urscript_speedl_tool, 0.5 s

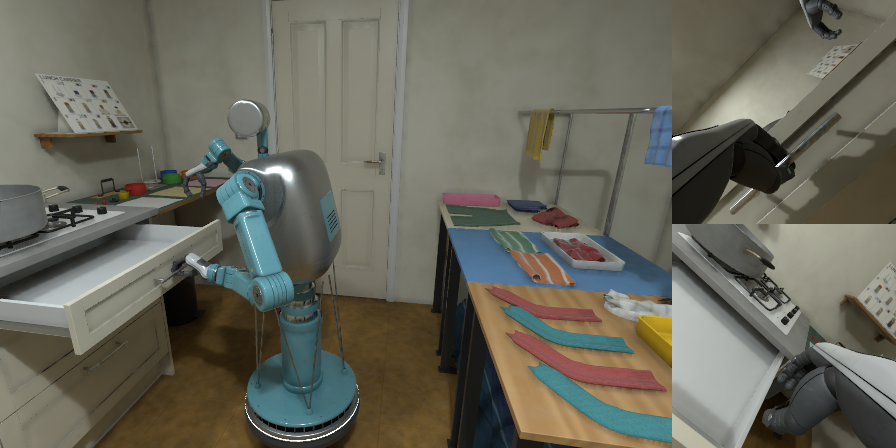R -583 320 1486, -8 100 1, -98 -9 20, 40, tips 15 19 124, 21 74 125, 4 75 125. L -546 526 1160, -85 51 17, 50 86 -9, 0, tips 15 -47 122, 20 -54 125, 4 -50 124. Base. Camera 1322, 0 29 96, 100 0 0

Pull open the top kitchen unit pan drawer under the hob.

speedl(in_tool([0.000, 0.000, 0.000, 0.00, 0.00, 0.00]), a=5) # right
rq_move(149) # right
set_thumb([0.000, 0.000, 0.000]) # right
set_index([0.000, 0.000, 0.000]) # right
set_middle([0.000, 0.000, 0.000]) # right
speedl(in_tool([0.001, 0.004, -0.009, 0.00, 0.00, 0.00]), a=5) # left
rq_move(255) # left
set_thumb([0.000, 0.000, 0.000]) # left
set_index([0.000, 0.000, 0.000]) # left
set_middle([-0.001, 0.004, -0.003]) # left
set_base([0.000, 0.000, 0.000])
